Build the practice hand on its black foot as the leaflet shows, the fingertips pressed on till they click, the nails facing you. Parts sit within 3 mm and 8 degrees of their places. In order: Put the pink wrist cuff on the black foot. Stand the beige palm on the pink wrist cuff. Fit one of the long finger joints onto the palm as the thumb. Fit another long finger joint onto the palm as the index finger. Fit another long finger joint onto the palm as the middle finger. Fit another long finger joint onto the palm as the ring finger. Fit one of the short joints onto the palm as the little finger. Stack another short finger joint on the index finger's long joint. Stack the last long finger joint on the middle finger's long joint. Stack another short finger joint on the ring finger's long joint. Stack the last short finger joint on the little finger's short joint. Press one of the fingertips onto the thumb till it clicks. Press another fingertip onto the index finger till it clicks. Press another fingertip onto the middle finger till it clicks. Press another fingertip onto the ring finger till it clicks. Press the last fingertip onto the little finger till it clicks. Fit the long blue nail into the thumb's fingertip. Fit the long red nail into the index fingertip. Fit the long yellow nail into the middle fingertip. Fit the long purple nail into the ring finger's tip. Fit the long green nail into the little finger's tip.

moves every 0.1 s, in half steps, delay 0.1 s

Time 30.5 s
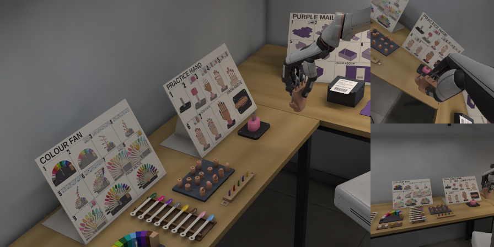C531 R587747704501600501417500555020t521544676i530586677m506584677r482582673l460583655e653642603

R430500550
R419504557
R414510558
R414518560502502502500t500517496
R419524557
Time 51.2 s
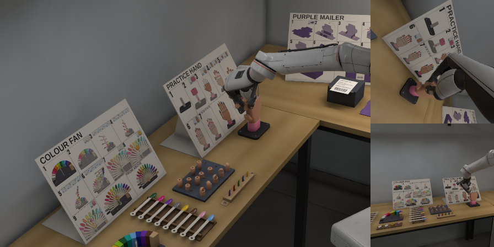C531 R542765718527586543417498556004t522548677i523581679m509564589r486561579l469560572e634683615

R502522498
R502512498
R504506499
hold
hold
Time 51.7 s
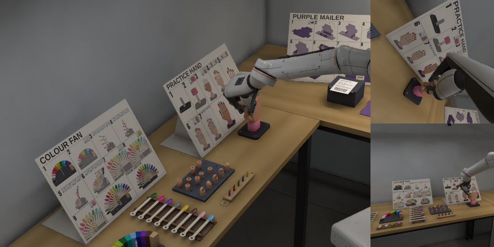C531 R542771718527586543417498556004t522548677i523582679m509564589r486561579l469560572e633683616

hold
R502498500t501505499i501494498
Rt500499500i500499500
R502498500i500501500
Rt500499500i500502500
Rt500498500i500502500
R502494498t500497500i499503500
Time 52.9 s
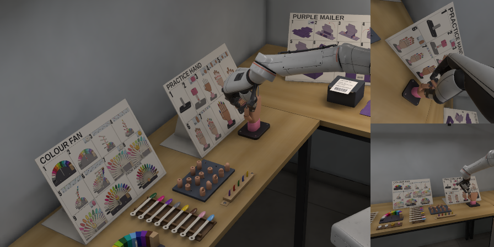C531 R540766715525587542416498553022t522535677i522596678m509561596r486559585l469557577e634683614

R440500428488480502500m500500503r500500503l501500502
R440508428485480504500m500500503r500500503l501500502
R438512426483478506500m500500503l500500502
R438514428483478506500m500500503r500499502l500500502
R438518430483478506500m499500503
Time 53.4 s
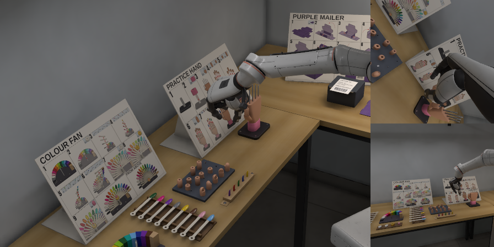C531 R522767696516592535407502538023t521535676i522598678m509561601r486558592l469557582e631684613

R440524430483478506500m499501503l501499501
R441528433485478508500l501499501
R443536435485478508500
R446542439485480506500
R457548451487484504500
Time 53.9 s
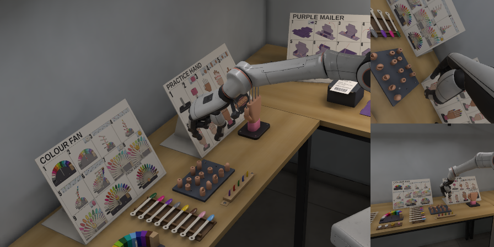C531 R505774676507597525402502517023t521535676i522598678m509561605r486557594l470556584e624686615

R469552463489488504500
R485544481493492505500
R497532493495496503500
R502516498
hold
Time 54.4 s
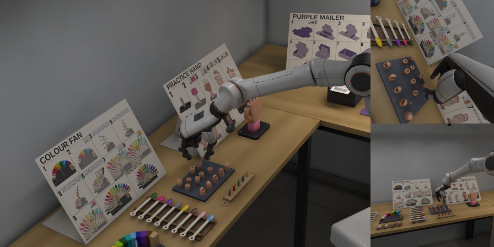C531 R497786668503598518400501507023t521535676i522598678m509561605r486557594l470555584e617689617

hold
hold
hold
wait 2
R504506501t500505500i499496500
R504514501
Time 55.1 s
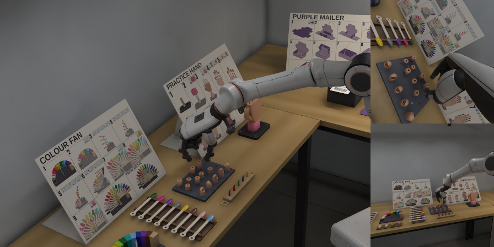C531 R497787668502598517400501507023t521535676i522598678m509561605r486557594l470555584e617689617

R504520501i500496500
R502518500t500504500i500495500
R502514500i500495500
R502506500500500502500t500504500i500495500
Rt500503500i501494500
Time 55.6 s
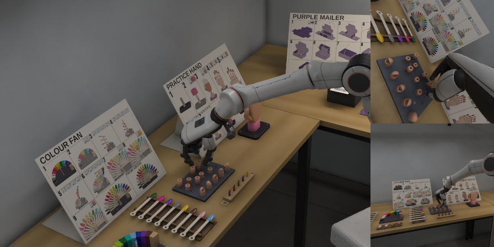C531 R497792668502598517400501507013t521542676i522592678m509561605r486557594l470555584e616690618

R502498498t500503500i501494500
Rt500504500i501494500
Rt500504500i501494500
Rt500504500i501495500
Rt500499500i500499500
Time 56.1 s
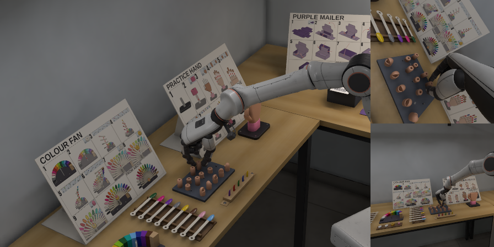C531 R497792668502599517400500507004t521547677i523584679m508562605r486557594l470555584e616690618

R502494500t500503499i500496498m500500499l500500499
R504482501t501507498i500493497m500500496r500501496l500501497
R504464501t501511497i500491497m501500495r500500496l501500496
R509440507500506500500i501492498r500500496l501501496
R517422519500510500500m500500495r500500496l501501496
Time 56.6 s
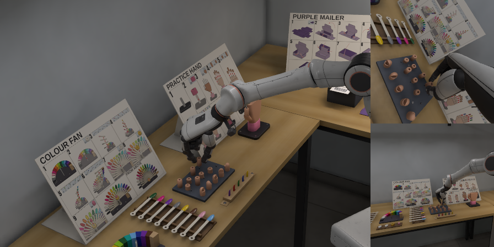C531 R497787668501598517400500508003t521548676i523582678m509562601r486557590l470556581e617689617

R531414533500514500500r500500496
R542412545500516500500m500500496r500501496l500501497
R550418556500518498500m500500496r500501496l500501497
R555426563500518498500
R561432568500518498500m500500496r499501496l500501497
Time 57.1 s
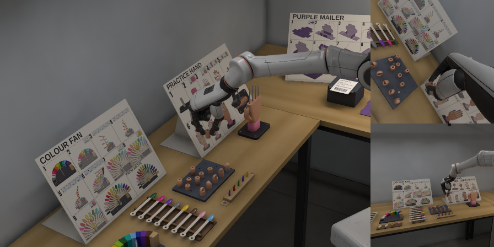C531 R507765680504599517403500522003t521548676i523582678m509562595r486558584l470558576e626686615

R564436570500520498500m500500496l500501497
R566444573500520498500
R568448575500520498500m500501497r500502498
R568454575500520498500
R567456577500520498500
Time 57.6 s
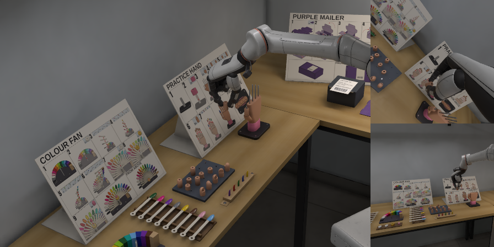C531 R524750699506599515408500540003t521548676i523582678m509563590r486559580l469559573e633684616

R571460579500518498500
R571466579502516498500
R568478575502514498500
R559492566500512498500
R538510542500508498500
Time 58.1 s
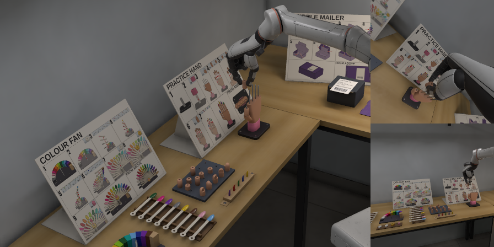C531 R544741722509599514416500554003t521548676i523582678m509563590r486560580l469559573e636684621

R516522517
R506516503502502498500
hold
hold
hold
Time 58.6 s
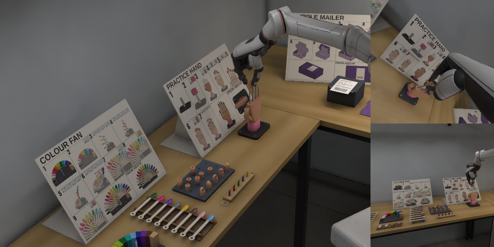C531 R546744724510599514417501556003t521548676i523582678m509563590r486560580l469559573e636684621

hold
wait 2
R502504498502500502500
R502510498503500505500
R502514498
R502518498
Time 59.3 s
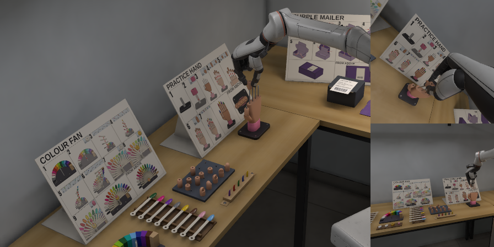C531 R546746724509598515417499556003t521548676i523582678m509563590r486560580l469559573e637684621

R502526498
R502530498
R502534498
R502532500t503509498m500501499r499501499
R502534498
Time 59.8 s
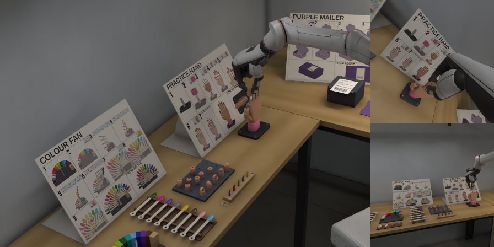C531 R546753724508598515417498556003t521548676i523582678m509563590r486560580l469559573e637684620

R502530498
R502524498
R502514500
R502506498
hold
